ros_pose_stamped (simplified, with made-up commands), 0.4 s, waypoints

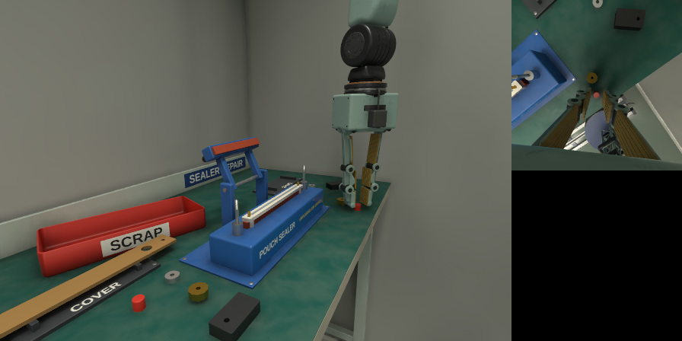R 534 -251 37, 0 0 -100, -71 -71 0, 31. Camera 404 424 257, 52 -82 -23, -85 -53 -3
pose: {position: {x: 0.5336, y: -0.2515, z: 0.0365}, orientation: {x: -0.924, y: 0.383, z: -0.001, w: 0.001}}
gripper: {position: 0.0309}

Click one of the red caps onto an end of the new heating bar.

pose: {position: {x: 0.5331, y: -0.2513, z: 0.0264}, orientation: {x: -0.924, y: 0.383, z: -0.001, w: 0.001}}
